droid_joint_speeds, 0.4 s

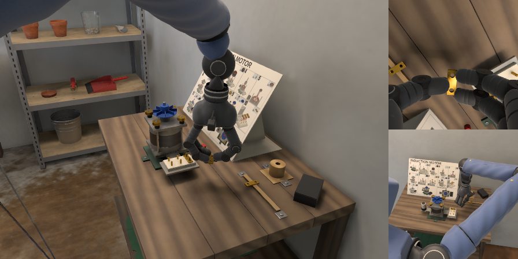R joints 117 37 -124 107 -68 17 7, 746 -234 80, -3 2 -100, -86 51 4, 7, tips 0 -17 159, 15 12 161, -15 12 160. Torso joints 626. Base. Camera 481 -882 542, 28 84 -47, 95 -31 0

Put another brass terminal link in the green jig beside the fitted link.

[0.07, -0.10, 0.03, 0.29, 0.03, 0.03, -0.72, 1.00, 0.000, 0.000, 0.000, 0.000, 0.000, 0.000, 0.000, 0.000, 0.000, 0.000, 0.000, 0.000, 0.000]
